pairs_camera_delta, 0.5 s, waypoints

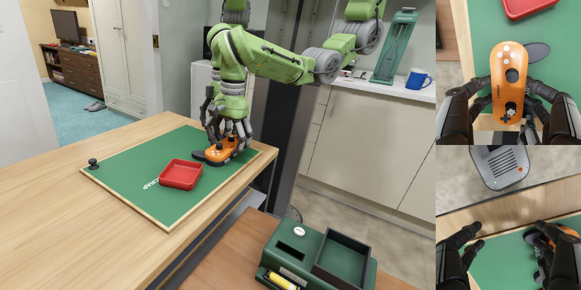R 3 -60 769, -5 90 43, 65 35 -67, 90, tips 18 -53 147, 18 53 147, -18 53 146, -18 -53 147. L 25 2 657, -6 88 47, -82 -31 48, 49, tips 18 32 146, 18 -33 146, -18 -33 146, -18 33 146. Base. Camera 346, 6 -88 -47

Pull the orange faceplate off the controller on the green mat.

R: position x=-1 y=+10 z=+9 rotation rx=+2.5 ry=-0.1 rz=+0.8 thumb thumb_x=+0 thumb_y=+0 thumb_z=+0 index index_x=+0 index_y=+0 index_z=+0 middle middle_x=+0 middle_y=+0 middle_z=+3 ring ring_x=+0 ring_y=+0 ring_z=+0 | L: position x=+1 y=-17 z=-10 rotation rx=+0.1 ry=+0.0 rz=+0.0 grip=-15 thumb thumb_x=+0 thumb_y=-29 thumb_z=-10 index index_x=+0 index_y=+42 index_z=-17 middle middle_x=+0 middle_y=+42 middle_z=-18 ring ring_x=+0 ring_y=-42 ring_z=-17 | base forward=+0 left=+0 turn_left=+0.0
